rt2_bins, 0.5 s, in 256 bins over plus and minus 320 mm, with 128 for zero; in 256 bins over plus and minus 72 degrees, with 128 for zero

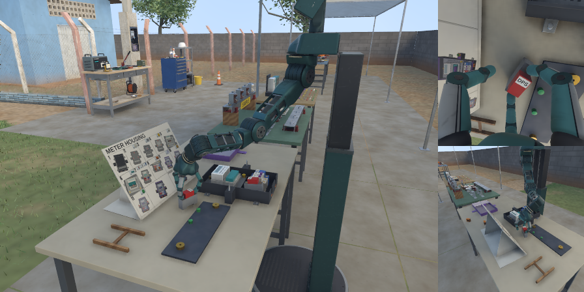R 456 424 63, 13 -6 -99, -91 39 -14, 64, tips 0 -40 152, 35 20 153, -35 20 152. Base. Camera -50 1389 646, 33 -88 -34, -94 -35 0

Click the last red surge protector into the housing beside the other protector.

0 128 128 128 128 128 128 186 128 132 128 124 126 128 132 126 128 128 128 128
